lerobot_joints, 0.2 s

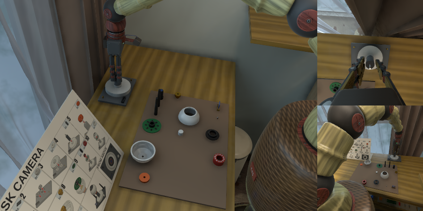R joints 31 54 19 52 0 54 -28, 700 -399 95, 1 0 -100, -6 -100 0, 37. Torso joints 271. Camera 541 537 829, -2 -72 -69, -100 -4 6
{"j1.pos": 30.9, "j2.pos": 53.9, "j3.pos": 19.1, "j4.pos": 51.8, "j5.pos": 0.4, "j6.pos": 54.4, "j7.pos": -28.0, "grip.pos": 28, "t1.pos": 271.1}

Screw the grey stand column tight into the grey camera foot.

{"j1.pos": 30.9, "j2.pos": 54.4, "j3.pos": 18.8, "j4.pos": 51.3, "j5.pos": 0.3, "j6.pos": 55.1, "j7.pos": -56.9, "grip.pos": 28, "t1.pos": 271.1}
